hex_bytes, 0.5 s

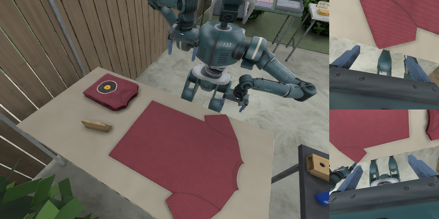R 89 394 670, 0 100 0, -88 0 47, 110. L 426 715 627, 0 100 6, -91 -3 41, 110. Base. Camera 1661, 2 77 64, 100 -2 0

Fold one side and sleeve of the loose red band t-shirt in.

8008008008008008000007B18BA8198638838C2000800800800
